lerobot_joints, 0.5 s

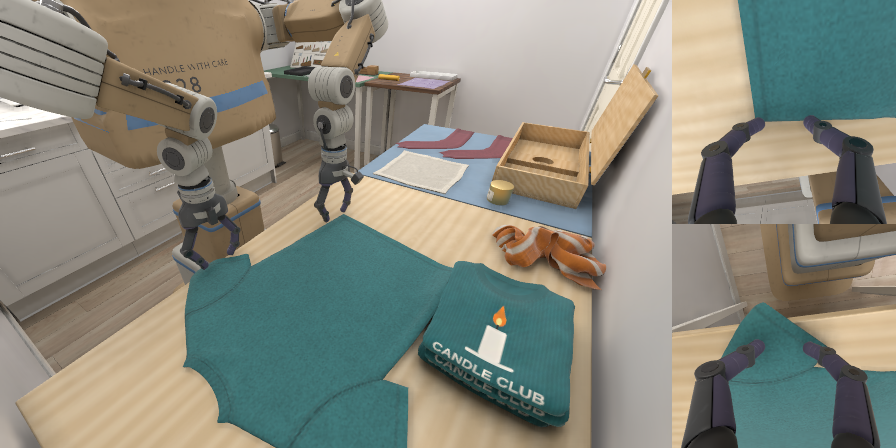R joints 95 13 -122 130 -63 -17 121, 235 -170 34, 0 -1 -100, 16 99 -1, 44, tips 0 -31 146, 0 30 146. L joints 99 4 -126 100 -54 3 -95, 345 116 34, 0 0 -100, -16 -99 0, 45, tips 0 31 146, 0 -30 147. Torso joints 517. Base. Camera 740 -439 468, -48 67 -57, 82 57 -1
{"right_j1.pos": 94.6, "right_j2.pos": 13.4, "right_j3.pos": -122.4, "right_j4.pos": 130.0, "right_j5.pos": -63.0, "right_j6.pos": -16.9, "right_j7.pos": 120.8, "right_grip.pos": 35, "right_thumb_x.pos": 0.0, "right_thumb_y.pos": -30.7, "right_thumb_z.pos": 145.7, "right_index_x.pos": 0.0, "right_index_y.pos": 30.2, "right_index_z.pos": 146.1, "left_j1.pos": 99.3, "left_j2.pos": 4.0, "left_j3.pos": -126.0, "left_j4.pos": 99.5, "left_j5.pos": -54.0, "left_j6.pos": 2.8, "left_j7.pos": -95.5, "left_grip.pos": 36, "left_thumb_x.pos": 0.0, "left_thumb_y.pos": 31.4, "left_thumb_z.pos": 146.1, "left_index_x.pos": 0.0, "left_index_y.pos": -30.4, "left_index_z.pos": 146.7, "t1.pos": 517.2, "forward.pos": 0.0, "left.pos": 0.0, "turn_left.pos": 0.0}

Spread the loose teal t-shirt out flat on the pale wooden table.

{"right_j1.pos": 92.3, "right_j2.pos": 13.4, "right_j3.pos": -123.8, "right_j4.pos": 128.2, "right_j5.pos": -61.9, "right_j6.pos": -19.3, "right_j7.pos": 118.9, "right_grip.pos": 35, "right_thumb_x.pos": 0.0, "right_thumb_y.pos": -30.8, "right_thumb_z.pos": 145.8, "right_index_x.pos": 0.0, "right_index_y.pos": 30.6, "right_index_z.pos": 146.2, "left_j1.pos": 97.4, "left_j2.pos": 3.8, "left_j3.pos": -127.1, "left_j4.pos": 98.2, "left_j5.pos": -52.6, "left_j6.pos": 1.2, "left_j7.pos": -96.9, "left_grip.pos": 36, "left_thumb_x.pos": 0.0, "left_thumb_y.pos": 31.4, "left_thumb_z.pos": 146.3, "left_index_x.pos": 0.0, "left_index_y.pos": -30.7, "left_index_z.pos": 147.1, "t1.pos": 517.8, "forward.pos": 0.0, "left.pos": 0.1, "turn_left.pos": 0.0}
